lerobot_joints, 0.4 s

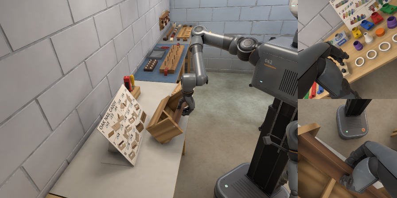R joints 61 91 -79 134 80 -71 -76, 438 -324 162, 41 -48 -78, -57 53 -63, 13, tips 17 30 123, 25 60 125, 6 59 125, -14 58 122. L joints 20 79 -34 137 38 -99 106, 483 319 230, 0 0 -100, -65 -76 0, 96, tips 16 10 123, 29 -102 125, 6 -104 124, -18 -104 121. Torso joints 773. Base. Camera 993 435 892, -35 -75 -57, -88 47 -8
{"right_j1.pos": 60.5, "right_j2.pos": 91.4, "right_j3.pos": -79.4, "right_j4.pos": 133.7, "right_j5.pos": 79.8, "right_j6.pos": -71.2, "right_j7.pos": -76.3, "right_grip.pos": 14, "right_thumb_x.pos": 16.9, "right_thumb_y.pos": 30.3, "right_thumb_z.pos": 122.7, "right_index_x.pos": 24.7, "right_index_y.pos": 60.5, "right_index_z.pos": 124.5, "right_middle_x.pos": 5.6, "right_middle_y.pos": 59.5, "right_middle_z.pos": 124.8, "right_ring_x.pos": -13.6, "right_ring_y.pos": 58.4, "right_ring_z.pos": 121.8, "left_j1.pos": 20.4, "left_j2.pos": 78.7, "left_j3.pos": -33.6, "left_j4.pos": 136.5, "left_j5.pos": 38.0, "left_j6.pos": -98.6, "left_j7.pos": 105.5, "left_grip.pos": 100, "left_thumb_x.pos": 16.5, "left_thumb_y.pos": 9.8, "left_thumb_z.pos": 122.5, "left_index_x.pos": 28.6, "left_index_y.pos": -101.7, "left_index_z.pos": 124.9, "left_middle_x.pos": 5.6, "left_middle_y.pos": -103.5, "left_middle_z.pos": 124.1, "left_ring_x.pos": -17.7, "left_ring_y.pos": -103.7, "left_ring_z.pos": 120.9, "t1.pos": 772.6, "forward.pos": 0.0, "left.pos": 0.0, "turn_left.pos": 0.0}

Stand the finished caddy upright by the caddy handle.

{"right_j1.pos": 64.5, "right_j2.pos": 91.4, "right_j3.pos": -76.5, "right_j4.pos": 120.9, "right_j5.pos": 106.6, "right_j6.pos": -74.4, "right_j7.pos": -95.6, "right_grip.pos": 0, "right_thumb_x.pos": 23.9, "right_thumb_y.pos": 76.8, "right_thumb_z.pos": 95.9, "right_index_x.pos": 22.7, "right_index_y.pos": 32.5, "right_index_z.pos": 110.0, "right_middle_x.pos": 5.6, "right_middle_y.pos": 43.9, "right_middle_z.pos": 116.9, "right_ring_x.pos": -12.6, "right_ring_y.pos": 47.5, "right_ring_z.pos": 116.8, "left_j1.pos": 20.1, "left_j2.pos": 78.9, "left_j3.pos": -33.5, "left_j4.pos": 136.6, "left_j5.pos": 37.8, "left_j6.pos": -98.3, "left_j7.pos": 105.6, "left_grip.pos": 100, "left_thumb_x.pos": 16.6, "left_thumb_y.pos": 10.0, "left_thumb_z.pos": 122.5, "left_index_x.pos": 28.3, "left_index_y.pos": -102.9, "left_index_z.pos": 124.8, "left_middle_x.pos": 5.6, "left_middle_y.pos": -103.7, "left_middle_z.pos": 124.0, "left_ring_x.pos": -17.9, "left_ring_y.pos": -103.8, "left_ring_z.pos": 120.8, "t1.pos": 774.0, "forward.pos": 0.0, "left.pos": 0.0, "turn_left.pos": 0.0}
